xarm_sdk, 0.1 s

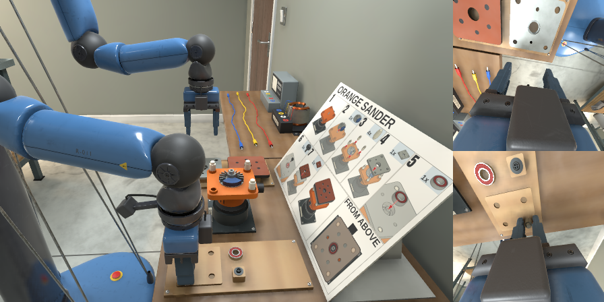R 399 -329 22, 0 0 -100, -5 -100 0, 19. L 445 89 103, -1 0 -100, -100 4 1, 68. Base. Camera 424 -671 443, 11 87 -47, 99 -11 2
right.set_servo_cartesian([399.1, -328.9, 22.1, -180.0, 0.1, -2.9])
right.set_gripper_position(173)
left.set_servo_cartesian([444.8, 88.8, 102.6, 179.6, 0.0, -92.5])
left.set_gripper_position(615)
base.move(0.0, 0.0, 0.0)

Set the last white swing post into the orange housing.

right.set_servo_cartesian([399.5, -329.1, 21.8, -180.0, 0.0, -2.9])
right.set_gripper_position(2)
left.set_servo_cartesian([444.9, 88.7, 102.5, 179.6, 0.0, -92.5])
base.move(0.0, 0.1, 0.0)
